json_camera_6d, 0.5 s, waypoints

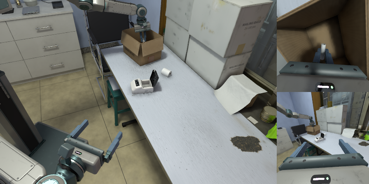R -112 117 569, 39 -55 74, 92 26 -29, 110. L 37 -386 1374, 11 73 68, -98 19 -5, 14. Camera 762, 0 -75 -66
{"right": {"position": [-0.112, 0.117, 0.569], "rotation": [0.030, -0.797, -0.603, 0.922, 0.255, -0.291], "gripper": 0.110}, "left": {"position": [0.037, -0.386, 1.374], "rotation": [0.165, 0.657, -0.736, -0.981, 0.189, -0.051], "gripper": 0.014}}

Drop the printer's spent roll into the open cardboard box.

{"right": {"position": [-0.112, 0.116, 0.569], "rotation": [0.029, -0.796, -0.604, 0.922, 0.255, -0.291], "gripper": 0.110}, "left": {"position": [0.037, -0.389, 1.372], "rotation": [0.165, 0.657, -0.735, -0.981, 0.189, -0.051], "gripper": 0.050}}
